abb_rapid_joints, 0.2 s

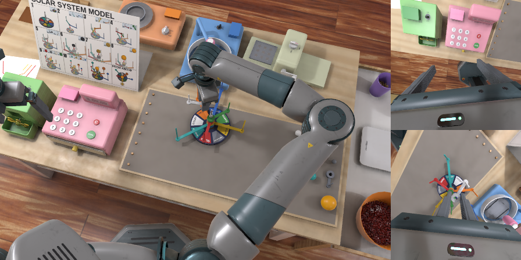R joints 105 49 -103 109 -81 85 -45, 577 -272 184, 1 1 -100, 97 22 1, 26. L joints 107 50 -82 119 -70 102 -108, 492 247 305, 0 0 -100, 0 -100 0, 128. Torso joints 635. Base. Camera 83 -232 1177, 37 -1 -93, -4 -100 -1
T_ROB_R: MoveAbsJ [105.4,49.0,-102.9,108.7,-81.3,85.1,-44.6], vmax, fine, tool0;
T_ROB_R: g_MoveTo 26.0;
T_ROB_L: MoveAbsJ [107.0,50.0,-82.4,118.7,-70.3,102.5,-108.5], vmax, fine, tool0;
T_ROB_L: g_MoveTo 128.0;
Set_torso [634.7];
Set_base [0.0,0.0,0.0];

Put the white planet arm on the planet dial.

T_ROB_R: MoveAbsJ [105.9,52.0,-103.6,110.6,-81.3,85.3,-35.6], vmax, fine, tool0;
T_ROB_R: g_MoveTo 0.0;
T_ROB_L: MoveAbsJ [107.0,50.0,-82.4,118.6,-70.3,102.5,-108.5], vmax, fine, tool0;
Set_base [-0.1,0.0,0.0];
